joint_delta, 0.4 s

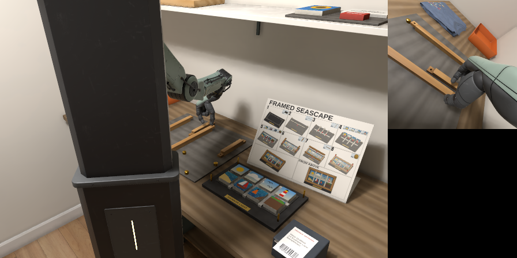R joints 36 36 49 28 -80 -82, 623 -282 73, -11 -11 -99, 72 67 -16, 23, tips 19 27 149, 20 86 150, 8 52 90, -13 48 80. Torso joints 776. Base. Camera -776 -137 782, 88 -5 -47, -7 -100 -3

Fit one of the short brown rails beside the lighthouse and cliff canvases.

R499508461475524492499t500500501i500500501m500500500r500500500 B500500500
